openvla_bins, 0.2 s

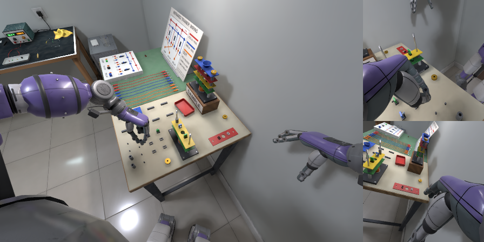R 322 109 418, -17 60 79, -16 -80 57, 96, tips 15 -12 123, 21 106 124, 4 106 125, -13 107 122. L -160 76 556, 3 87 50, -100 6 -5, 1, tips 15 -34 124, 16 -57 126, 6 -44 66, -10 -41 57. Base. Camera 605, 0 -58 -82

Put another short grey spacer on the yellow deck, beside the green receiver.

128 128 128 128 128 128 255 128 128 128 128 128 128 128 128 128 128 128 128 160 118 112 127 127 125 0 128 128 128 128 128 128 128 128 127 128 127 127 128 128 128
